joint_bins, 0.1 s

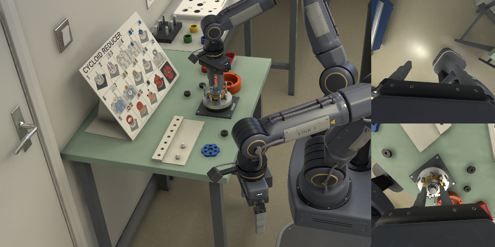R joints 6 27 20 94 -31 68 -33, 472 -191 95, 0 0 -100, 86 -51 0, 33. L joints 7 -21 -27 104 -26 84 -4, 202 461 200, 0 0 -100, 47 -88 0, 110. Torso joints 405. Base. Camera -10 1367 1186, 29 -74 -61, -95 -30 -9

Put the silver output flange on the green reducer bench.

128 128 128 128 128 128 128 76 128 128 128 128 128 128 128 255 128 128 128 128
